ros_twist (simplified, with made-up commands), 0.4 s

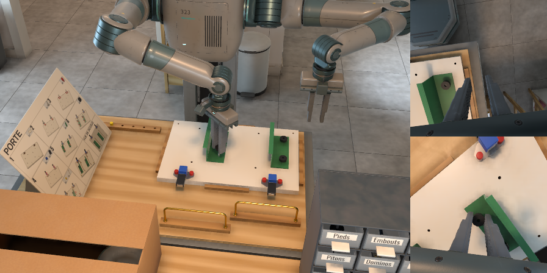R 528 113 874, 0 0 -100, -71 -70 0, 23. L 404 421 930, 0 0 -100, 0 100 0, 30. Base. Camera 1726 241 1935, -76 -11 -65, -14 99 -1

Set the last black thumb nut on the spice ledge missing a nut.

right_twist: {linear: {x: 0.002, y: 0.001, z: -0.017}, angular: {x: 0.00, y: 0.00, z: 0.00}}
right_gripper: {position: 0.000}
left_twist: {linear: {x: 0.000, y: 0.000, z: 0.000}, angular: {x: 0.00, y: 0.00, z: 0.00}}
left_gripper: {position: 0.030}
cmd_vel: {linear: {x: 0.000, y: 0.000}, angular: {z: 0.000}}
